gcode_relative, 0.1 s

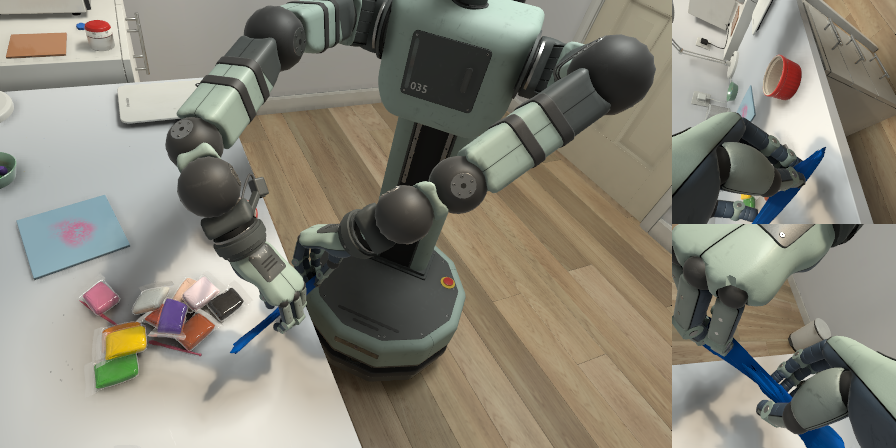R 633 -65 97, -1 0 -100, 16 99 0, 18, tips 13 23 104, 18 54 105, 4 54 105, -10 53 102. L 549 -51 88, 24 -7 -97, 25 97 0, 0, tips 10 -31 105, 18 -40 105, 6 -39 104, -10 -37 101. Camera 950 95 623, -68 -21 -70, -40 91 11

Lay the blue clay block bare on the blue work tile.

T1 G91 G1 X0.0 Y0.0 Z0.0 A0.0 B0.0 C0.0 S10.5
T1 M100 (thumb) 0.0 1.1 0.0
T1 M100 (index) 0.0 -1.6 0.0
T1 M100 (middle) 0.0 -1.6 0.0
T1 M100 (ring) 0.0 -2.0 0.0
